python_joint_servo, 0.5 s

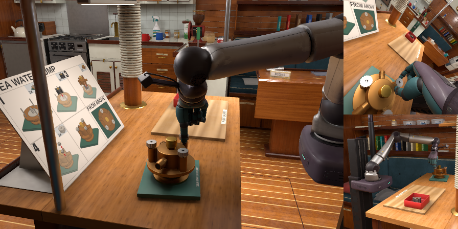R joints -70 47 -47 64 -2 93 109, 493 299 112, 0 0 -100, 20 -98 0, 11, tips 16 30 124, 16 67 125, 7 45 63, -10 43 56, -22 42 51. Torso joints 579. Base. Camera 342 964 432, 25 -90 -36, -96 -27 1
arm.servo_j([-1.224, 0.824, -0.828, 1.116, -0.037, 1.620, 1.899])
arm.gripper.move(0.011)
arm.move_thumb(0.016, 0.030, 0.124)
arm.move_index(0.016, 0.067, 0.125)
arm.move_middle(0.007, 0.045, 0.063)
arm.move_ring(-0.010, 0.043, 0.056)
arm.move_little(-0.022, 0.042, 0.051)
torso.move(0.579)
base.move(0.000, 0.000, 0.000)

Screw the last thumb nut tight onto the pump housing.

arm.servo_j([-1.281, 0.415, -0.680, 1.637, -0.333, 0.779, 1.101])
arm.gripper.move(0.016)
arm.move_thumb(0.017, 0.026, 0.124)
arm.move_index(0.016, 0.068, 0.125)
arm.move_middle(0.007, 0.044, 0.066)
arm.move_ring(-0.010, 0.042, 0.057)
arm.move_little(-0.022, 0.041, 0.052)
